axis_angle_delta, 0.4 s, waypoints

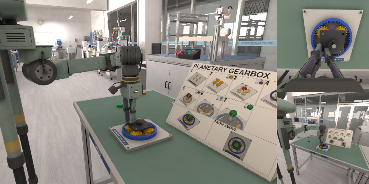R 519 -278 63, 0 0 -100, -1 -100 0, 8. Base. Camera 233 -858 354, 47 84 -27, 87 -49 0

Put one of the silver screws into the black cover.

position: -0.2 -0.3 0.0; rotation: 0.00 0.00 -1.00 44.0; gripper: 2.3
base: 0.0 0.0 0.0
